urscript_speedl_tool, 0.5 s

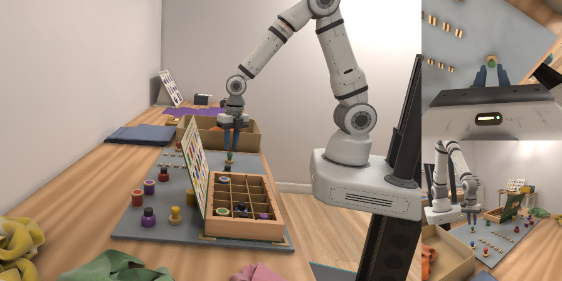R 96 324 1026, 0 100 -1, 88 0 48, 24. Camera 402, 2 29 96, 100 -7 0

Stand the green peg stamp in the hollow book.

speedl(in_tool([0.000, 0.000, 0.041, 0.00, 0.00, 0.00]), a=5)
rq_move(177)
